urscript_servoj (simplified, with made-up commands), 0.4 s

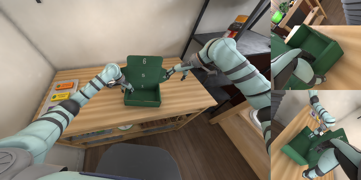R joints 57 54 -30 99 122 -96 -11, 504 -170 1016, 11 -1 -99, 9 100 0, 63, tips 13 2 105, 18 77 106, 4 78 105. L joints 49 30 -32 83 101 -104 -18, 504 114 846, 0 17 -99, 1 99 17, 38, tips 12 -14 104, 16 -66 105, 4 -63 105. Torso joints 253. Base. Head 6 46. Camera 133 8 1372, 60 7 -79, 10 -99 -1
right: servoj([0.9963, 0.9463, -0.5188, 1.7298, 2.1298, -1.6724, -0.1887])
right: rq_move(57)
right: set_thumb([0.013, 0.002, 0.105])
right: set_index([0.018, 0.077, 0.106])
right: set_middle([0.004, 0.078, 0.105])
left: servoj([0.8481, 0.5204, -0.5584, 1.4502, 1.7592, -1.8086, -0.3176])
left: rq_move(135)
left: set_thumb([0.012, -0.014, 0.104])
left: set_index([0.016, -0.066, 0.105])
left: set_middle([0.004, -0.063, 0.105])
set_torso([0.253])
set_base([0.000, 0.000, 0.0000])
set_head([0.1005, 0.8009])

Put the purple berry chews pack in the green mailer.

right: servoj([0.9962, 0.9458, -0.5193, 1.7307, 2.1289, -1.6720, -0.1880])
right: rq_move(56)
left: servoj([0.9237, 0.6235, -0.5575, 1.5743, 1.8892, -1.8714, -0.1280])
left: rq_move(0)
left: set_thumb([0.012, 0.010, 0.104])
left: set_index([0.018, -0.087, 0.105])
left: set_middle([0.004, -0.090, 0.105])
set_base([0.000, 0.000, 0.0003])
set_head([0.1017, 0.8003])
